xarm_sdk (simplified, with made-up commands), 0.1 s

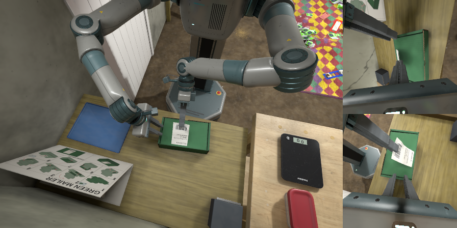R 664 -63 138, -18 35 -92, 97 22 -10, 27. L 609 27 154, 60 11 -79, -78 -15 -61, 0. Base. Camera 897 99 896, -39 -16 -91, -32 95 -3
right.set_servo_cartesian([663.5, -63.3, 138.1, -173.6, -22.0, 100.3])
right.set_gripper_position(178)
left.set_servo_cartesian([608.8, 26.6, 154.1, -142.2, 0.0, -79.3])
left.set_gripper_position(0)
base.move(0.0, 0.0, 0.0)

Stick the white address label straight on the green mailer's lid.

right.set_servo_cartesian([659.5, -22.5, 124.7, -169.1, -21.0, 100.4])
left.set_servo_cartesian([592.6, 23.2, 132.0, -142.2, 0.1, -79.3])
